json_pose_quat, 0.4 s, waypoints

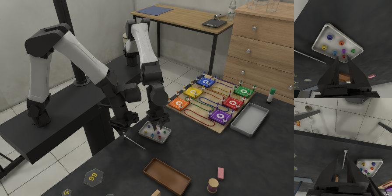R 339 -117 38, 28 -3 -96, 5 100 -2, 24. L 452 -16 41, 29 -21 -93, 63 78 2, 24. Camera 825 -553 694, -49 63 -60, 81 59 -5
{"right": {"position": [0.339, -0.117, 0.038], "rotation": [0.144, 0.022, 0.989, -0.011], "gripper": 0.024}, "left": {"position": [0.452, -0.016, 0.041], "rotation": [0.177, 0.331, 0.925, -0.052], "gripper": 0.024}}

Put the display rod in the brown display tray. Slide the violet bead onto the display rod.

{"right": {"position": [0.335, -0.109, 0.031], "rotation": [0.155, 0.021, 0.988, -0.006]}, "left": {"position": [0.452, -0.015, 0.036], "rotation": [0.179, 0.329, 0.925, -0.060]}}
